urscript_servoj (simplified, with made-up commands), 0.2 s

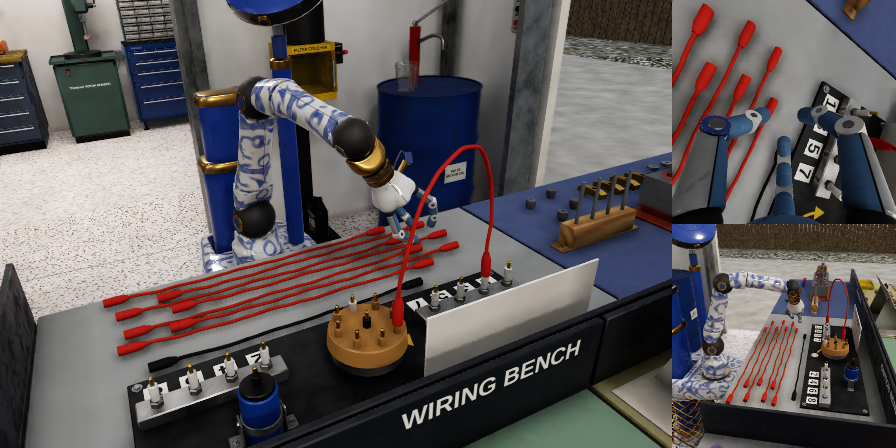R joints -17 9 -2 92 33 70 6, 469 245 107, 5 54 -84, 100 -2 5, 37, tips 0 -27 146, 23 13 146, -23 13 146. Torso joints 315. Base. Camera 1258 -283 592, -82 36 -45, 42 91 -4
servoj([-0.2929, 0.1484, -0.0288, 1.6140, 0.5803, 1.2146, 0.1025])
rq_move(189)
set_thumb([0.000, -0.027, 0.146])
set_index([0.023, 0.013, 0.146])
set_middle([-0.023, 0.013, 0.146])
set_torso([0.315])
set_base([0.000, 0.000, 0.0000])

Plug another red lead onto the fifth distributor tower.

servoj([-0.2925, 0.1482, -0.0279, 1.6050, 0.5777, 1.2222, 0.1081])
set_middle([-0.023, 0.014, 0.146])
set_torso([0.299])
set_base([0.000, 0.000, 0.0002])
